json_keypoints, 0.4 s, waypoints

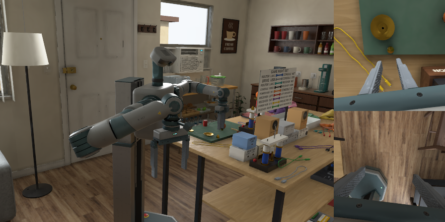R 284 -543 234, 0 0 -100, -63 -78 0, 128. L 384 509 108, 0 -1 -100, 43 90 0, 38. Base. Camera 535 -1494 712, -26 93 -24, 96 28 3
{"right": {"points": [284.0, -542.8, 354.1, 330.8, -485.8, 233.9, 237.6, -600.9, 234.3]}, "left": {"points": [383.7, 509.9, 228.1, 396.7, 535.2, 108.0, 371.7, 483.3, 108.2]}, "base": [0.0, 0.0, 0.000]}

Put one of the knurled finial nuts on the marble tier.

{"right": {"points": [285.3, -542.9, 353.7, 331.9, -486.0, 233.4, 238.8, -601.1, 234.0]}, "left": {"points": [367.4, 525.5, 192.5, 377.4, 552.7, 72.5, 357.0, 498.8, 72.4]}, "base": [-0.1, 0.1, 0.000]}
